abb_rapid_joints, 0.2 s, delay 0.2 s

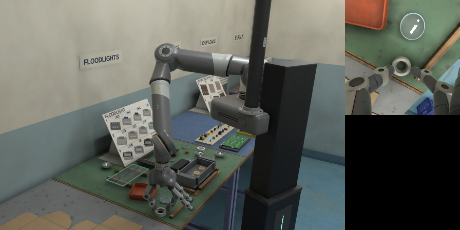R joints -35 80 42 115 90 -49 111, 151 397 38, 0 -1 -100, -59 -81 1, 34, tips 0 -30 176, 30 122 159, 0 27 178, -30 123 159. Torso joints 988. Base. Camera -852 1114 830, 76 -57 -31, -59 -81 4
MoveAbsJ [-35.0,80.1,41.7,115.4,89.8,-49.5,110.7], vmax, fine, tool0;
g_MoveTo 33.8;
Set_thumb [0.0,-29.7,176.0];
Set_index [30.3,122.3,159.2];
Set_middle [0.0,27.4,178.2];
Set_ring [-30.3,122.8,158.7];
Set_torso [988.3];
Set_base [0.0,0.0,0.0];

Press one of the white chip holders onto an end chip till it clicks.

MoveAbsJ [-35.2,80.6,41.4,115.0,89.1,-49.3,111.0], vmax, fine, tool0;
g_MoveTo 32.8;
Set_thumb [0.0,-27.3,176.0];
Set_index [30.3,125.9,155.7];
Set_middle [0.0,24.9,178.2];
Set_ring [-30.3,125.3,156.3];
